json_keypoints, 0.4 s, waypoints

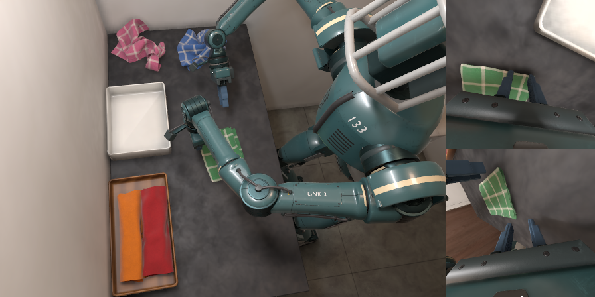R 351 -245 59, -8 70 -71, 7 -71 -70, 32. L 461 -112 48, -2 0 -100, 16 -99 0, 31. Camera 511 372 1063, -12 -40 -91, -99 15 6
{"right": {"points": [360.4, -328.4, 144.8, 349.5, -226.2, 77.5, 353.1, -263.2, 41.0]}, "left": {"points": [462.5, -112.2, 168.4, 464.7, -137.3, 48.3, 456.5, -87.4, 48.4]}}

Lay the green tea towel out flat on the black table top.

{"right": {"points": [355.4, -329.5, 146.1, 345.5, -227.3, 78.8, 348.7, -264.3, 42.2]}, "left": {"points": [461.5, -118.7, 165.8, 464.6, -143.8, 45.8, 455.4, -94.1, 45.8]}}
